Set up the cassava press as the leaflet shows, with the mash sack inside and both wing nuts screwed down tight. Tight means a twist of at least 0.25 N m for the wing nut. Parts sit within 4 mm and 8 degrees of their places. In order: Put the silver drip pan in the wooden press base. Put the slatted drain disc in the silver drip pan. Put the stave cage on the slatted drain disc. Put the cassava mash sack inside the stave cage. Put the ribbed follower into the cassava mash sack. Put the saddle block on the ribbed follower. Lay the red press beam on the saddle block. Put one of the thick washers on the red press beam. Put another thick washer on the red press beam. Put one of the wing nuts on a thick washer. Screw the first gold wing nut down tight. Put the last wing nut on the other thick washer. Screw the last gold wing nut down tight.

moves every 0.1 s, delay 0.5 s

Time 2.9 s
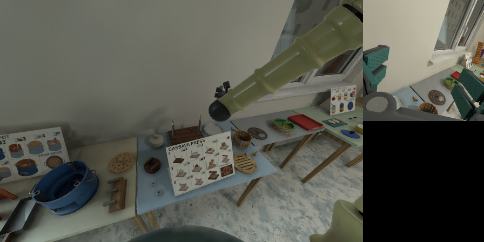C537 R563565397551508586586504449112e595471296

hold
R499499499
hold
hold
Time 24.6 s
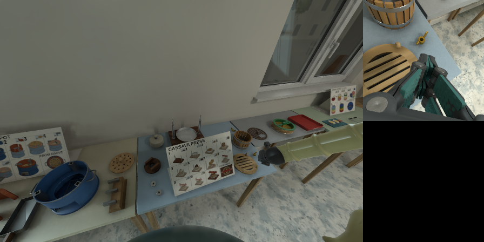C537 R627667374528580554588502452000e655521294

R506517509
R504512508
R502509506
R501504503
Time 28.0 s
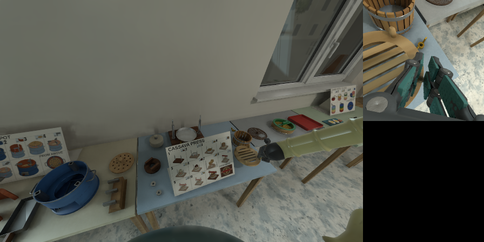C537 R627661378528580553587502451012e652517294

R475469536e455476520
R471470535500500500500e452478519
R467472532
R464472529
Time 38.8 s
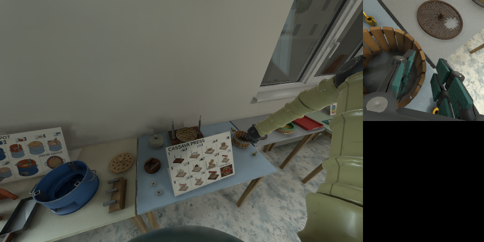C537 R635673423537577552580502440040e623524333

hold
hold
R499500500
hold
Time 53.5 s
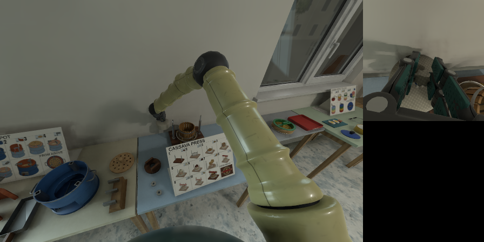C537 R454645457503576565600501495024e521527355

hold
R500502501500501500500
R499498501
R497498500
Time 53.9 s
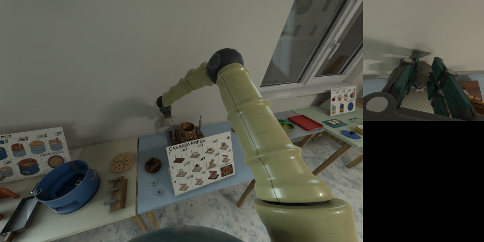C537 R465638465501577564600500498024e532526358

hold
R503495499501500500500
R515488497503501501500
R526482496505502501500
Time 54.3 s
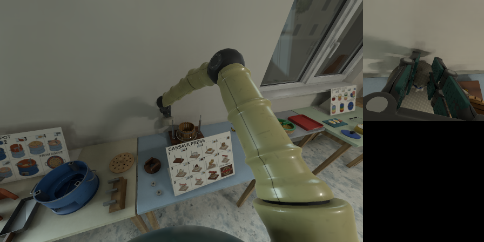C537 R465639464500578562600500499024e533526357

R533480497505502500500
R536481499505502499500
R537484500505503500500e515480490
R537487497505503500500
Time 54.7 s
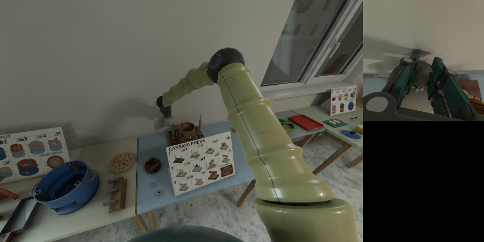C537 R467638464501578563600500498024e534525357

R537489491505503500500
R535493484505502500500
R531498477506502500500
R525502472505503500500
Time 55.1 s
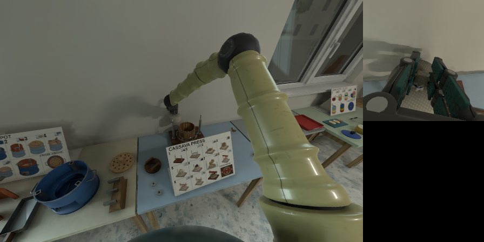C537 R479631464503573569600500496024e540516353

R517503472504503499500
R511503475504502499500e511496497
R506503479503501500500e507498498
R504502485502501500500e505499499
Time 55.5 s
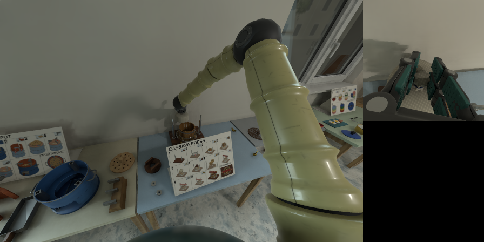C537 R496628460505567574600501492024e549509349

R502500492e502499499
Re500500500
hold
hold
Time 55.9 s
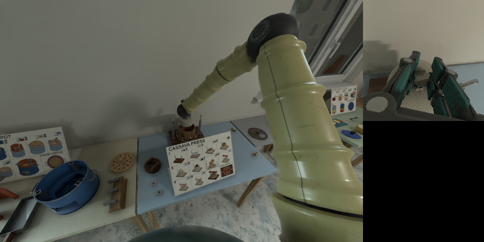C537 R505630448508560579599502488024e557506347

R502500499
R504503499500500499500
R503507499
R500510499
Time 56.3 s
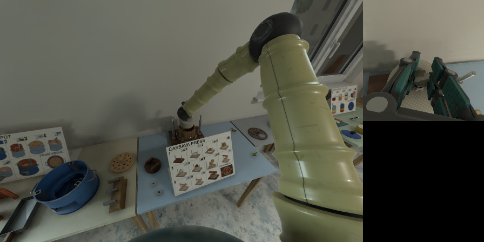C537 R505631445509559580599502487024e559506347

R499514499e497511507
R499518499e496513508
R500521499e497516510
R500523498e498518511
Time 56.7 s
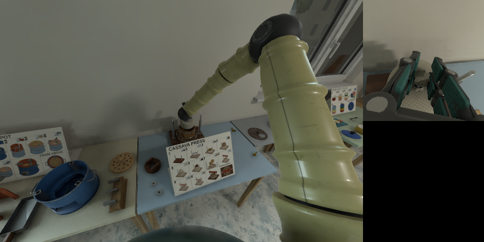C537 R507632445510559580599501487024e559507348

R500522499e498517510
R499521498e498517509
R499517498e499514507
R500515498e499512506
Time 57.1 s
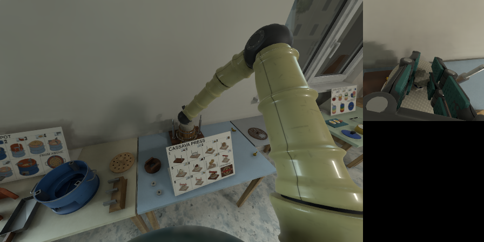C537 R506640446510559580599501487024e558511351

R500512499e499510505
R500511499e499510505
R499508499e499506503
R500505499e499505502
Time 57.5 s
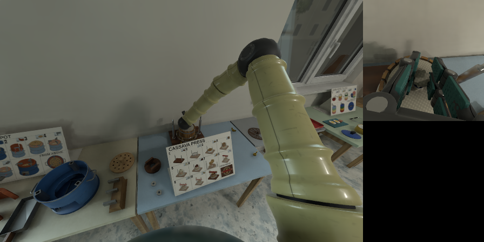C537 R506650445510559580599501487024e557519355

R500502498e499503501
Re500500500
hold
hold
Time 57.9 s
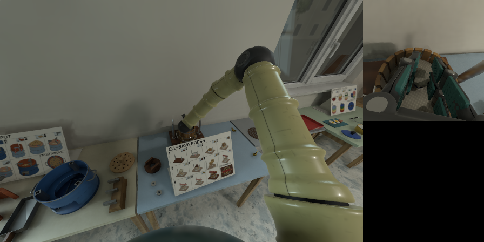C537 R507656445510559580599501487024e557524358

R500501499500499500518
hold
hold
R499499500
R499497500
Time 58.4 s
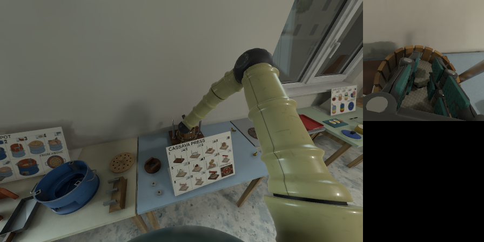C537 R507657445510559580599501487024e557526358

R500489497500501500500
R499479493
R498475487e500477489
R497476484e499477488
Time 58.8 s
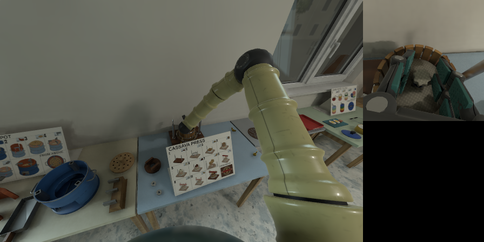C537 R507658445509559580599501488042e557526359

R498485489
hold
hold
hold
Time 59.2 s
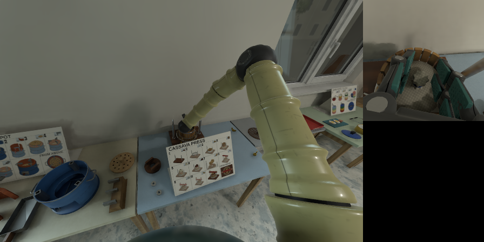C537 R506653444510559580599501487042e558522357

R498493483500501500540
R496487466500503500540
R487490459501503500540e488485492
R475499458500504500540e475492496
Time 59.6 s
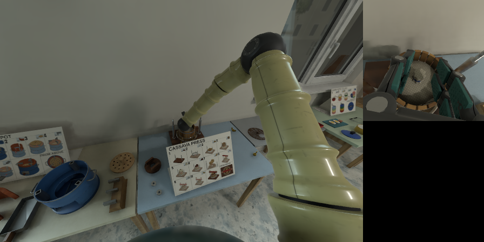C537 R506646440510559580599501487042e558516354

R467508461497508500500e465499500
R463513464494511501500e459504502
R462514467493513502500
R461514468493513502500
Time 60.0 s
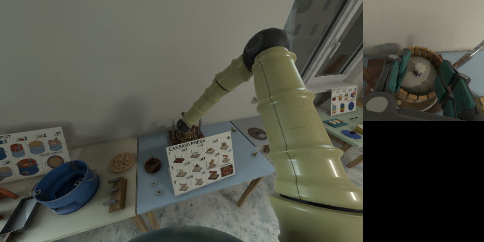C537 R505644432511559580599501485065e558512351

R460515468493512502500
R459515468492512503500
R460515468492511503500
R462515468493510504500
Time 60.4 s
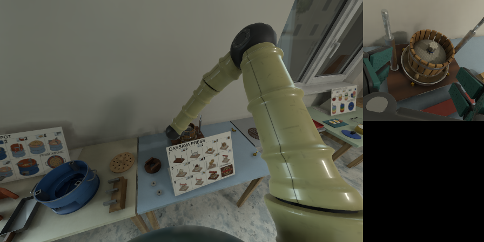C537 R493646415519563576597502475105e545511351

R462515467494510504500e474516502
R463515467493509504500e474516501
R464514468494508504500e478517502
R467512470494507504500e482516502
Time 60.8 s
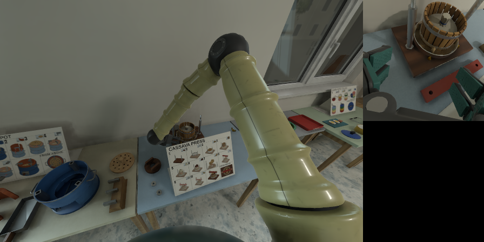C537 R475653401529571563590501457105e530517352

R471511474495506504500
R475508479496505504500
R478505483497504503500
R483504485497503502500
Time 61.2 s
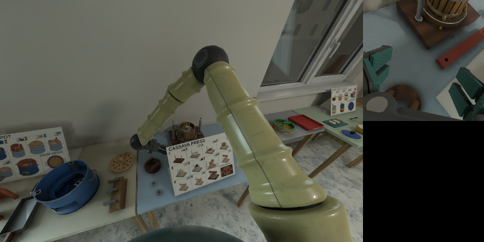C537 R458659386534579551582501443105e518524353

R490502492
hold
R501500500500500501500
hold
